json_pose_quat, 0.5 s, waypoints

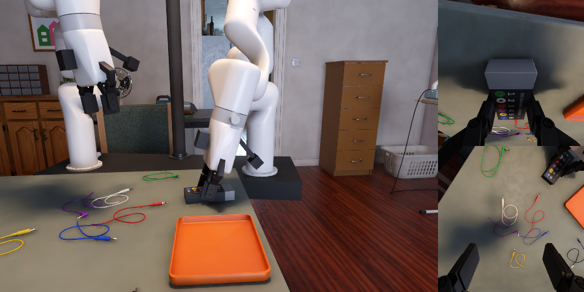R 468 -20 1010, -4 11 -99, 61 79 6, 89. L 441 202 831, 10 -30 -95, 95 31 0, 44. Camera 1050 296 1074, -97 -11 -24, -11 99 -1
{"right": {"position": [0.468, -0.020, 1.010], "rotation": [0.036, -0.319, -0.946, -0.046], "gripper": 0.089}, "left": {"position": [0.441, 0.202, 0.831], "rotation": [0.128, 0.580, 0.800, -0.092], "gripper": 0.044}}

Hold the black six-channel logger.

{"left": {"position": [0.441, 0.201, 0.831], "rotation": [0.128, 0.579, 0.800, -0.092], "gripper": 0.061}}
